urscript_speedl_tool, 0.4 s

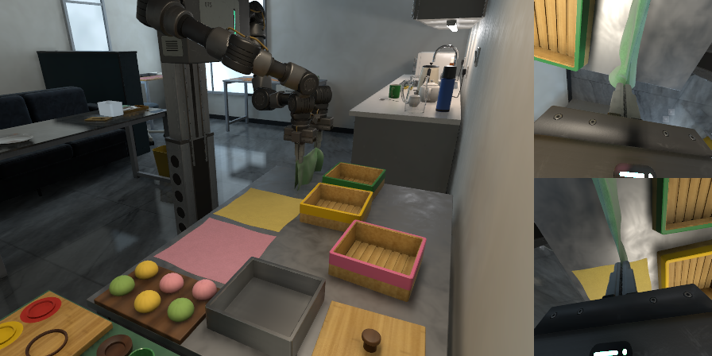R 117 414 1201, 0 100 0, 89 0 -45, 2. L 209 414 1384, 0 100 0, -89 0 45, 2. Base. Camera 548, 0 38 93, 100 1 0

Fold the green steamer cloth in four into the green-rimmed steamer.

speedl(in_tool([-0.001, -0.015, 0.005, -0.07, 0.00, 0.00]), a=5) # right
rq_move(255) # right
speedl(in_tool([0.002, 0.015, 0.008, 0.05, 0.00, 0.00]), a=5) # left
rq_move(245) # left
set_base([0.000, 0.000, 0.000])
